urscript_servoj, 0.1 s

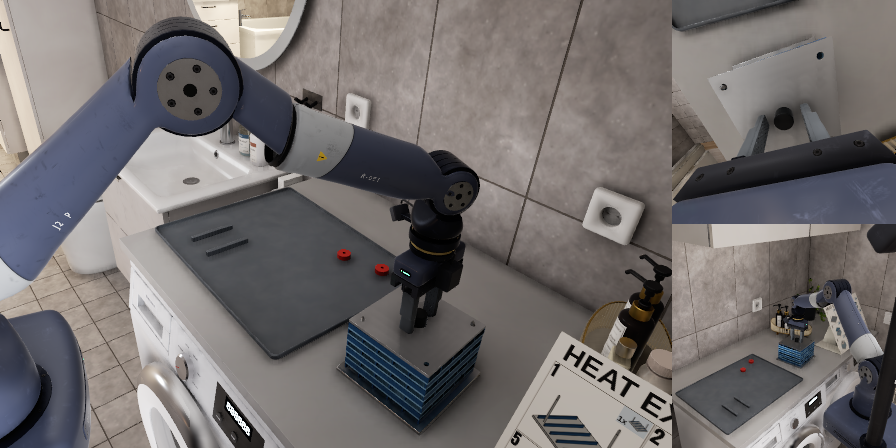R joints 11 56 53 0 70 62, 641 -112 122, -1 0 -100, 96 29 -1, 48. Torso joints 588. Base. Camera 239 -547 618, 42 75 -51, 88 -47 5
servoj([0.1904, 0.9850, 0.9333, -0.0011, 1.2299, 1.0844])
rq_move(143)
set_torso([0.588])
set_base([0.000, 0.000, 0.0000])

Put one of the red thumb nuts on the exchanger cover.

servoj([0.1901, 0.9694, 0.9246, -0.0008, 1.2537, 1.0846])
set_base([0.000, 0.000, 0.0002])
